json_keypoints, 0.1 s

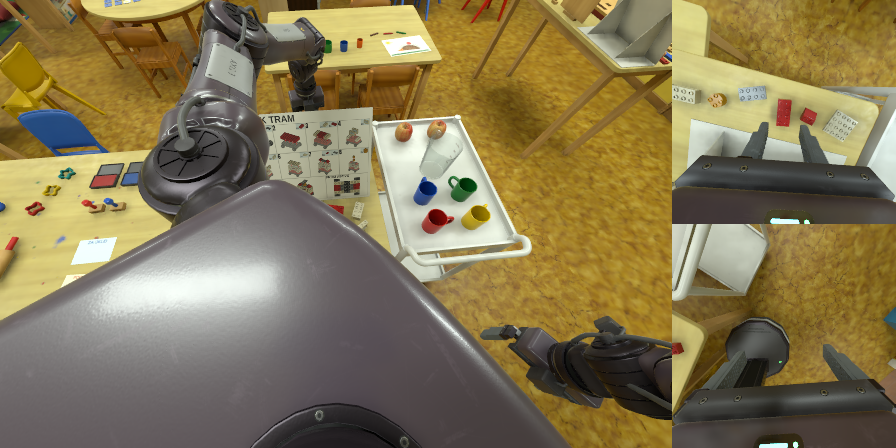R 356 -197 188, 0 0 -100, 12 -99 0, 110. L 435 689 133, 4 10 -99, 93 -36 0, 43. Base. Head 54 64. Camera 92 52 721, 26 36 -90, 80 -59 0
{"right": {"points": [356.5, -196.8, 308.4, 348.0, -132.7, 188.2, 364.0, -261.7, 188.6]}, "left": {"points": [431.0, 677.3, 252.3, 465.0, 677.5, 132.9, 405.7, 700.3, 133.0]}, "base": [0.0, 0.0, 0.000], "head": [0.935, 1.112]}

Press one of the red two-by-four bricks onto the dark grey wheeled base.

{"right": {"points": [356.5, -197.1, 289.8, 348.0, -133.0, 169.6, 364.0, -262.0, 170.0]}, "left": {"points": [431.4, 676.9, 233.2, 465.4, 677.1, 113.8, 406.1, 699.9, 113.8]}, "base": [0.1, -0.1, 0.000]}
